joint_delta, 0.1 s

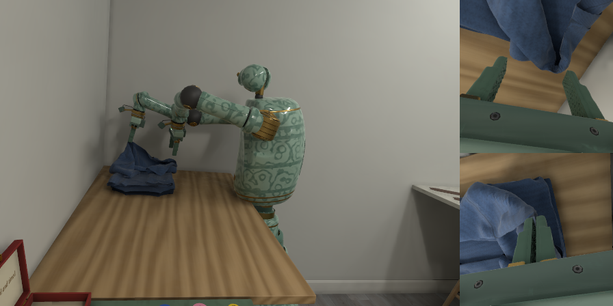R joints 87 7 -50 47 89 -119 -119, 686 -134 988, 21 3 -98, 13 -99 0, 3. L joints 116 2 -109 91 120 -67 123, 468 -95 968, 12 -25 -96, 32 -91 27, 72. Torso joints 288. Base. Camera 304 1646 1319, -7 -98 -19, -99 5 11

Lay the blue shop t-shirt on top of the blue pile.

R500500500500500500500503 L506471481465534488569500 B500500500
